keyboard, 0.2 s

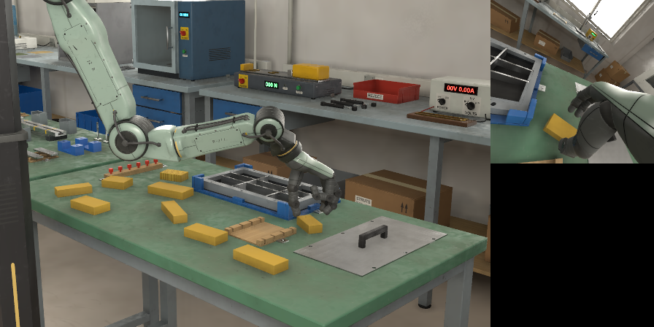R 170 569 1711, 1 100 0, 95 0 32, 58, tips 19 17 149, 31 94 150, 8 95 150, -13 49 80. Base. Camera 624, 0 26 97, 100 0 0

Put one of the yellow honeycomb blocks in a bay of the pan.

> a1 f11 w1 x10 thumb 0 7 0 index 0 -6 0 middle 0 -6 0
